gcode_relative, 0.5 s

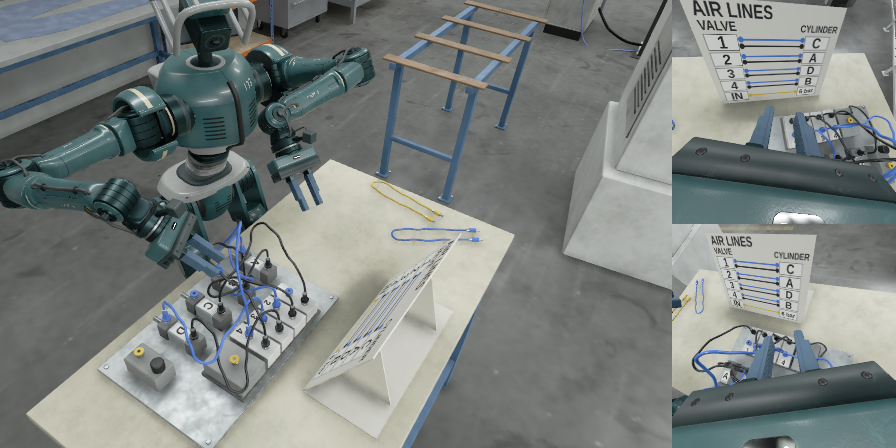R 515 -361 335, 59 46 -66, 61 -79 0, 29. L 495 -76 314, 71 -11 -70, -17 -99 -1, 28. Base. Camera 1102 -728 1038, -47 58 -66, 74 67 6

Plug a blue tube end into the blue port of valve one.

T1 G91 G1 X-33.0 Y-17.5 Z2.0 A-1.2 B1.3 C1.6 S28.6
T2 G91 G1 X37.4 Y113.0 Z-47.4 A4.1 B20.9 C-27.1 S28.3
